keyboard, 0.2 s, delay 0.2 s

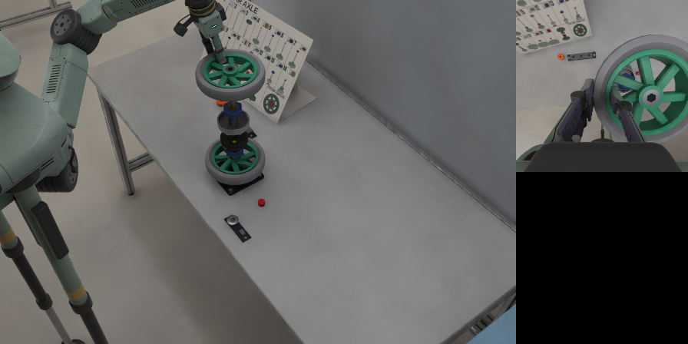R -109 929 1242, 19 98 10, 48 0 -88, 26. Base. Camera 1334, 0 75 66, 100 0 0

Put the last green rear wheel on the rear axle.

> f17 x9
